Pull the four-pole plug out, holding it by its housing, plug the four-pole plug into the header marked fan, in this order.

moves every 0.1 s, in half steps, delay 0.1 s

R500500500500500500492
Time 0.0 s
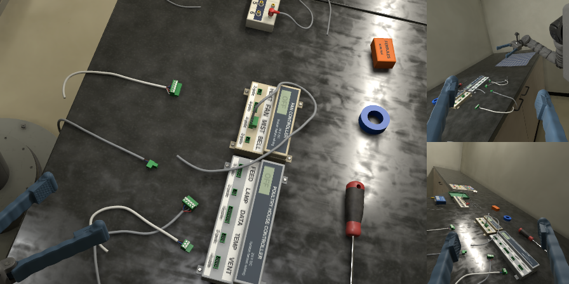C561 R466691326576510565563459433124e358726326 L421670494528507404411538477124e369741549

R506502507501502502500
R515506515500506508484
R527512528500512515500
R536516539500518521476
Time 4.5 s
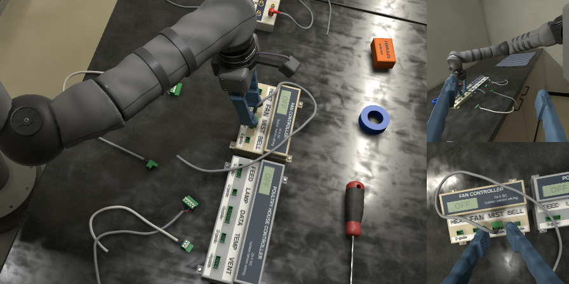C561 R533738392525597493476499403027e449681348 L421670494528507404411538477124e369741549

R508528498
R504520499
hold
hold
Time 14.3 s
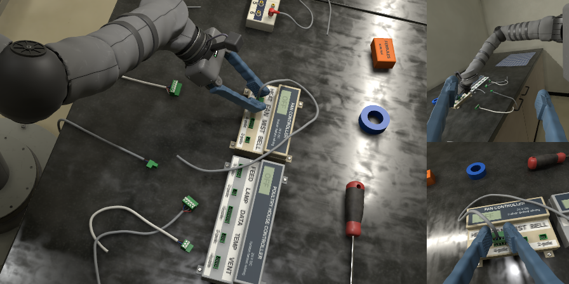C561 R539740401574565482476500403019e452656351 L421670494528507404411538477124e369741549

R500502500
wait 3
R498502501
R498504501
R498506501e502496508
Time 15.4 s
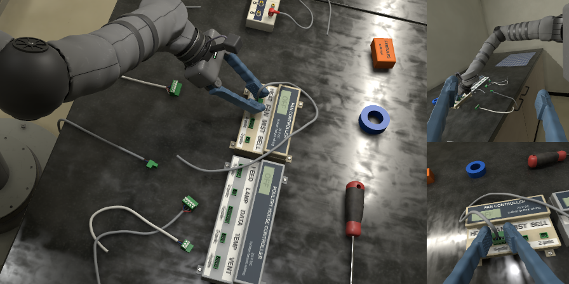C561 R539741401574565482476500403019e453656352 L421670494528507404411538477124e369741549

hold
hold
hold
hold
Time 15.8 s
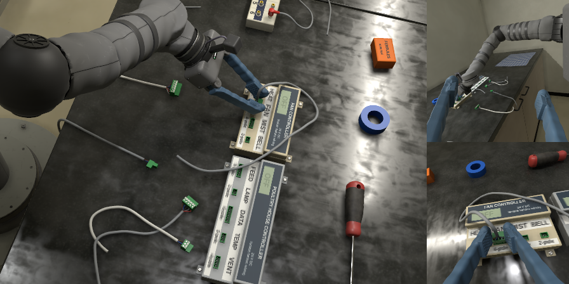C561 R539741401574565482476500403019e453655353 L421670494528507404411538477124e369741549

R496512501
R496516501
R494520502e505500511
R494524502499500502500e506498513
R494526502e506498515
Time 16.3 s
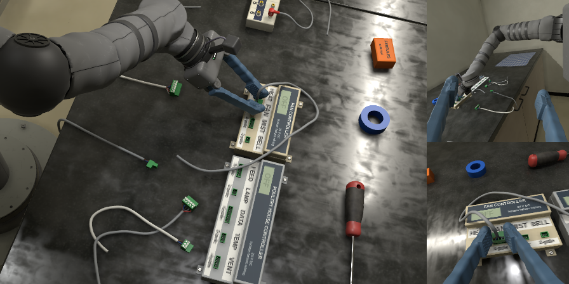C561 R539742401574564482476500403019e453655353 L421670494528507404411538477124e369741549

R494528502e506502513
hold
hold
R496512501
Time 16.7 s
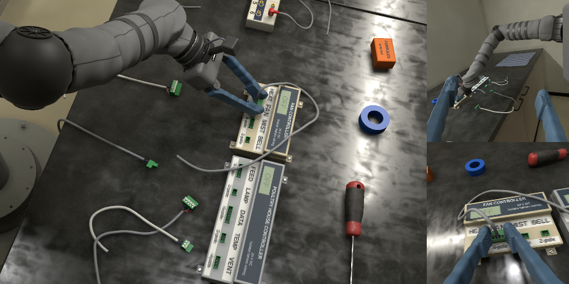C561 R538743401574564481476499403019e454654355 L421670494528507404411538477124e369741549

R498504501
R500498500
R500494500
R500492500
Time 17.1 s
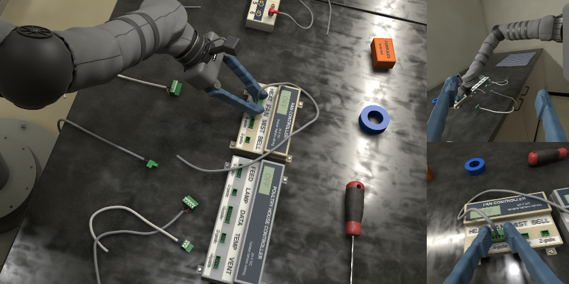C561 R538743401574565481476499403019e454654355 L421670494528507404411538477124e369741549

hold
hold
R500496500
R500500500500500500510
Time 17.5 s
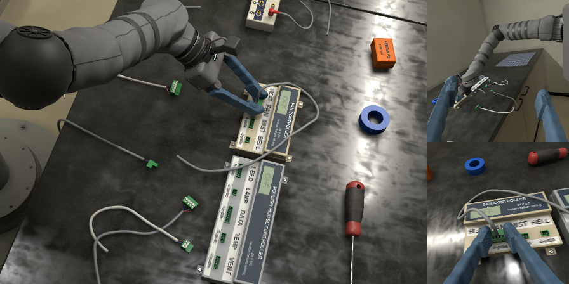C561 R538743401573565481476499403019e454653355 L421670494528507404411538477124e369741549

R498502501500500500506
hold
hold
hold
R500502500
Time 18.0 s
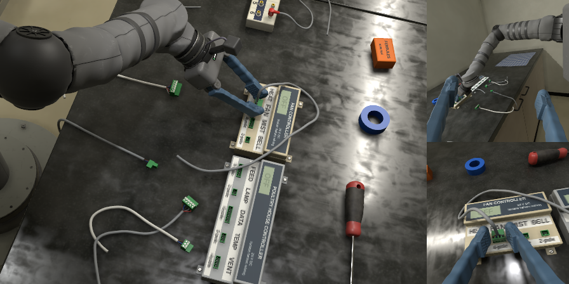C561 R538743401573565481476499403025e454654355 L421670494528507404411538477124e369741549

hold
R502492499501500504500
R502482499502500506500
R504474499504500507500
R504474499504500507500
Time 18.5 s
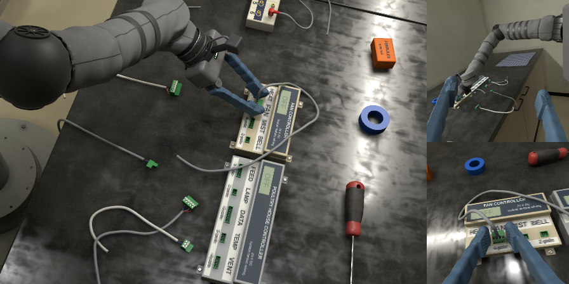C561 R539741401572567482476499403025e454653354 L421670494528507404411538477124e369741549

hold
R502490501501500504500
hold
R500498500501500502485
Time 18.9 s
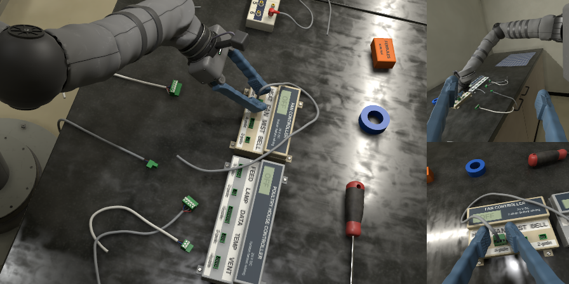C561 R539739401570569483476500403025e453651353 L421670494528507404411538477124e369741549

hold
hold
hold
hold
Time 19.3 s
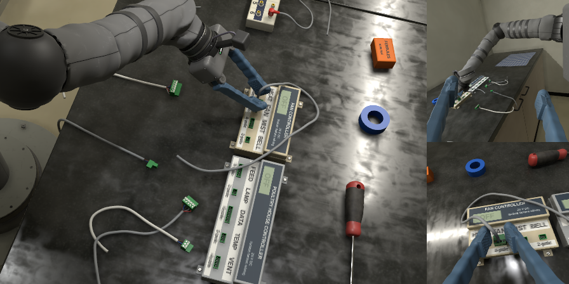C561 R539739401570570483476500403013e453651353 L421670494528507404411538477124e369741549

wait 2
R500504500
R500508500
R500512500
R500516500
R498520501
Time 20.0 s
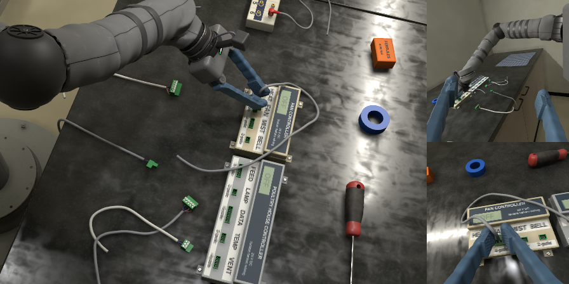C561 R539739401570569483476500403011e453651353 L421670494528507404411538477124e369741549

R496524501e505506509
R496528499
R496530499
R496532499
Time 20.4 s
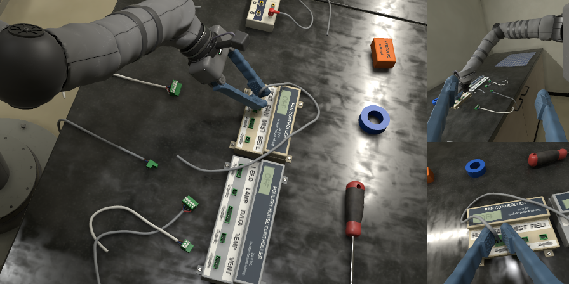C561 R539739401570569483476500403011e453651353 L421670494528507404411538477124e369741549

R496530501
hold
R498528501
R498520501
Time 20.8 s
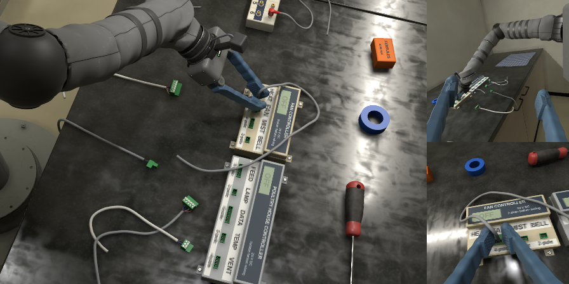C561 R539740401571569482476500403012e453651354 L421670494528507404411538477124e369741549

R500512500
R500506500
R502500499
hold
hold
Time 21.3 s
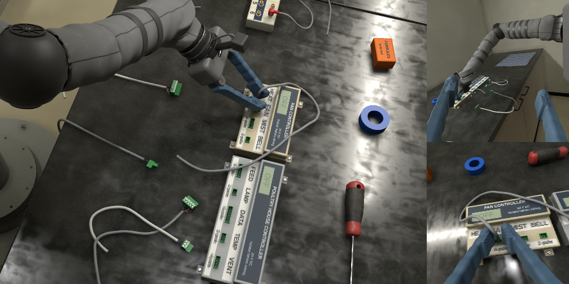C561 R539740401570569483476500403012e453651354 L421670494528507404411538477124e369741549

hold
R502500499500500500514
hold
hold
hold
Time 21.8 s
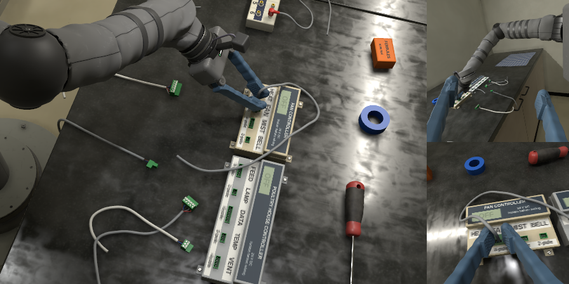C561 R539740401569570483476500403012e453651353 L421670494528507404411538477124e369741549

hold
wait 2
R498508501
R498514501
R498516501
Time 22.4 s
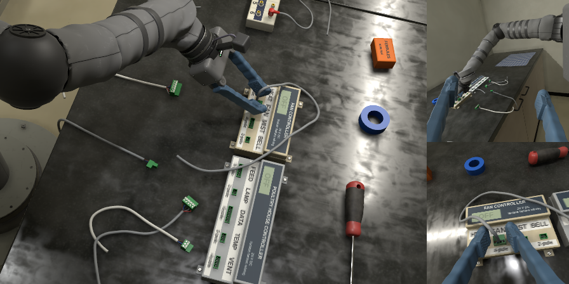C561 R539741401570570483476500403026e453652354 L421670494528507404411538477124e369741549

R498514501
hold
R500504500
hold
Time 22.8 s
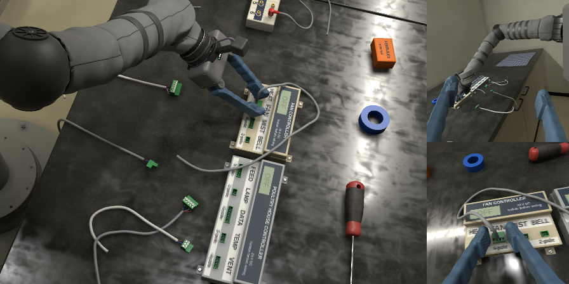C561 R539743401570570483476500403026e453653354 L421670494528507404411538477124e369741549

R500500500500500500474
R500500500
hold
hold
hold
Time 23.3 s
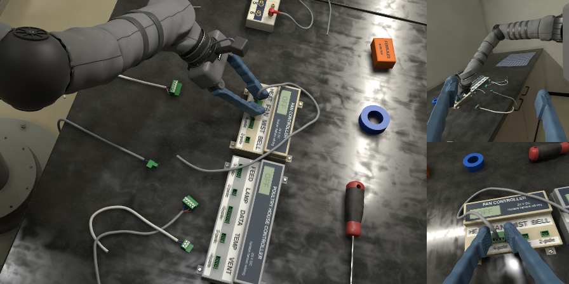C561 R539743401570570483476500403019e453653354 L421670494528507404411538477124e369741549

hold
hold
R500498500
R500496500
hold
hold
R500494500
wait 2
R500498500499500498510
R500500500499500498509
hold
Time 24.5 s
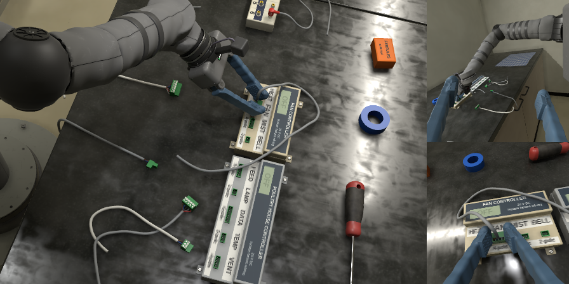C561 R539743401570570483476500403019e453653354 L421670494528507404411538477124e369741549

hold
hold
R498502501
R492492502501500502500
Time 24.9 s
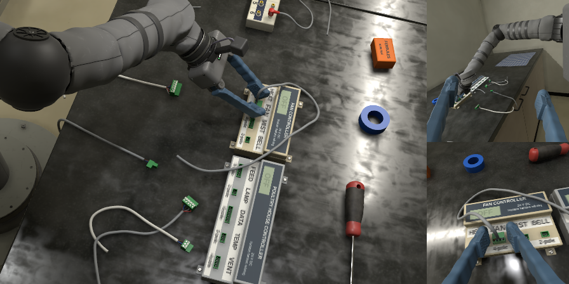C561 R539743401570569482476500403028e453653354 L421670494528507404411538477124e369741549

R485480504501500504500
R471462506502500506500
R461446509502500508500e485454485
R451428510502500508500
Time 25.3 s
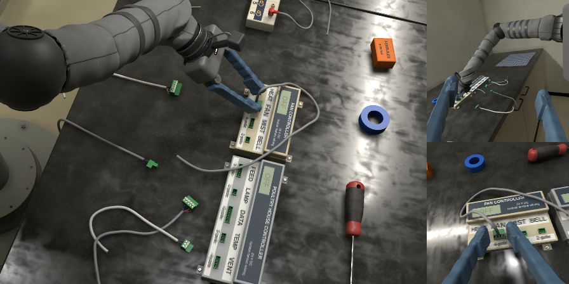C561 R535738402568571483476500403028e452649352 L421670494528507404411538477124e369741549

R445416512501500510500
R445416512501500510500
R451424512501500510500
R463440511503500510500
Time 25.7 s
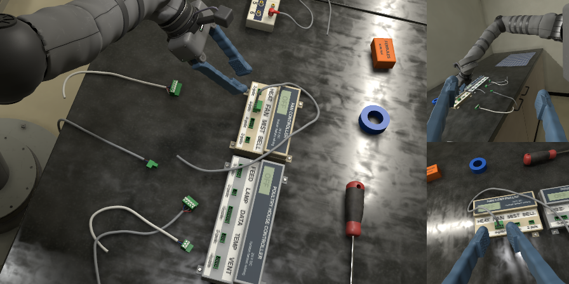C561 R527726404565574484476500403028e449642349 L421670494528507404411538477124e369741549

R473454508
R485472504
hold
hold
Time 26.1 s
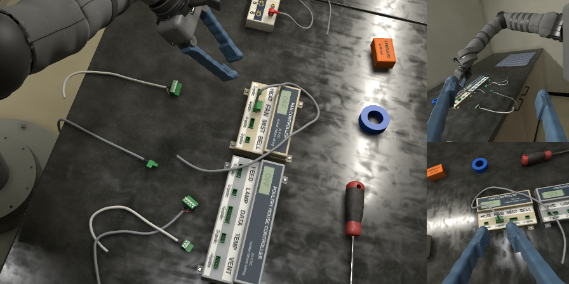C561 R523718405563576485476500403028e446637347 L421670494528507404411538477124e369741549

hold
hold
hold
hold
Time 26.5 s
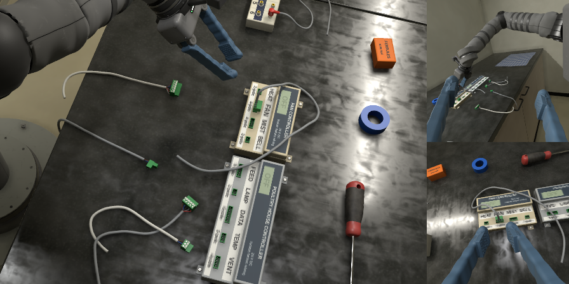C561 R523718405563576485476500403028e446636347 L421670494528507404411538477124e369741549

hold
hold
hold
hold
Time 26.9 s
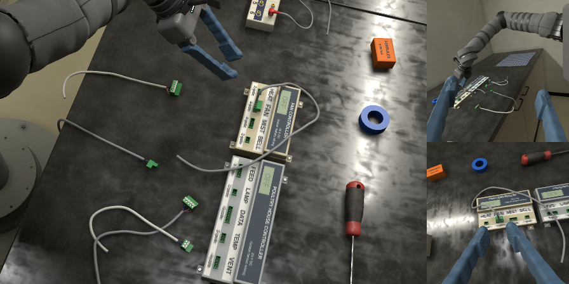C561 R523718405563576485476500403028e446636347 L421670494528507404411538477124e369741549

done
